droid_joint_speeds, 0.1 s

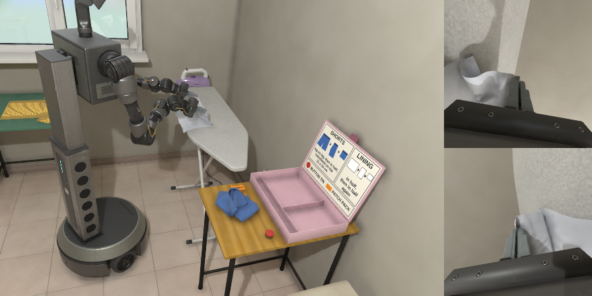R joints 10 5 -26 107 53 -44 -104, 608 -265 188, 89 -28 -37, -35 11 -93, 2. L joints 43 5 -59 70 -1 -30 -48, 717 -62 184, 79 -49 -37, 31 -19 93, 2. Torso joints 857. Base. Camera -648 -1543 1049, 64 56 -53, 70 -71 9

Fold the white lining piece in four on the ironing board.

[-0.18, -0.10, -0.10, 0.17, 0.21, 0.07, -0.22, 1.00, -0.19, 0.21, -0.03, 0.46, 0.04, -0.23, -0.01, 1.00, 0.000, 0.000, 0.000, 0.00]
